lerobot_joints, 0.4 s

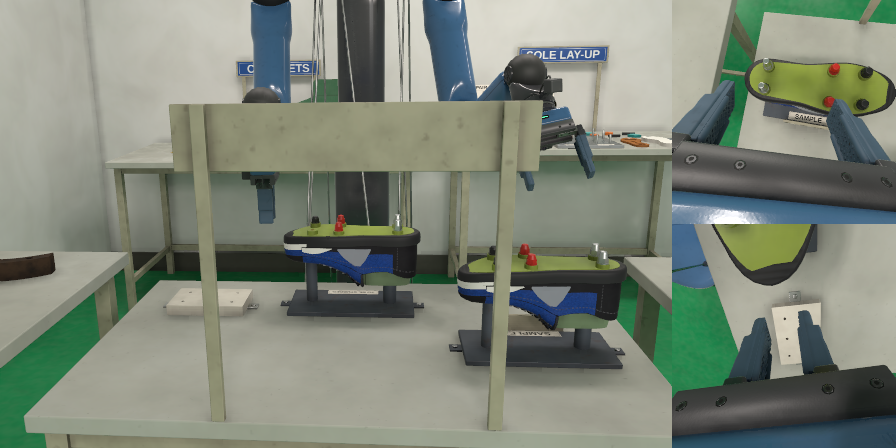R joints -9 17 93 0 -110 93, 527 -147 977, 0 1 -100, 99 11 0, 30. L joints 19 19 100 0 -79 160, 640 408 1085, 61 21 -77, 6 -97 -21, 94. Torso joints 800. Base. Camera 1803 151 1304, -96 -12 -26, -12 99 -2
{"right_j1.pos": -8.6, "right_j2.pos": 17.0, "right_j3.pos": 92.8, "right_j4.pos": 0.4, "right_j5.pos": -109.9, "right_j6.pos": 92.7, "right_grip.pos": 32, "left_j1.pos": 19.1, "left_j2.pos": 19.0, "left_j3.pos": 100.3, "left_j4.pos": 0.2, "left_j5.pos": -79.3, "left_j6.pos": 160.4, "left_grip.pos": 100, "t1.pos": 800.2, "forward.pos": 0.0, "left.pos": 0.0, "turn_left.pos": 0.0}

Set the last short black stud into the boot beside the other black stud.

{"right_j1.pos": -0.3, "right_j2.pos": 19.1, "right_j3.pos": 79.9, "right_j4.pos": -0.1, "right_j5.pos": -98.9, "right_j6.pos": 54.4, "right_grip.pos": 32, "left_j1.pos": 19.0, "left_j2.pos": 19.0, "left_j3.pos": 100.3, "left_j4.pos": 0.1, "left_j5.pos": -79.3, "left_j6.pos": 160.5, "left_grip.pos": 100, "t1.pos": 800.2, "forward.pos": -0.2, "left.pos": 0.1, "turn_left.pos": 0.0}
